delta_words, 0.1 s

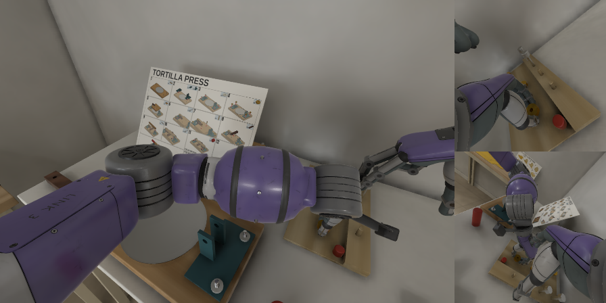R 294 263 237, 0 100 0, -87 0 50, 96, tips 16 -11 123, 23 106 124, 6 103 125, -10 41 66. L 228 423 289, 0 100 0, -55 0 -83, 23, tips 15 -26 125, 23 -65 125, 7 -64 126, -10 -42 59. Base. Camera 445, 0 59 81, 100 0 0

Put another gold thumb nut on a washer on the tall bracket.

R right 0t499500499i501500500m500503501r500500499 L right 0 close 15t500493499i500503499m500503499r500500500 B500500500
